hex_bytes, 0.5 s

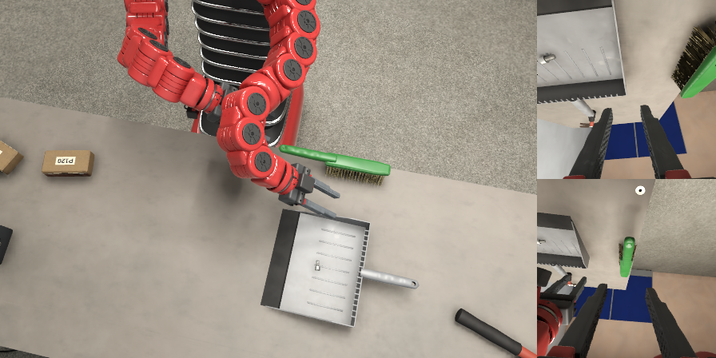R -17 849 439, 80 57 -16, 20 0 98, 51. L 130 903 269, 74 64 -18, 24 -1 97, 37. Camera 1796, -1 94 34, 100 2 0

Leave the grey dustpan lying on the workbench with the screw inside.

7FF8008027F97FE7FB5DE7E97FE7AE80F8017FF8A9
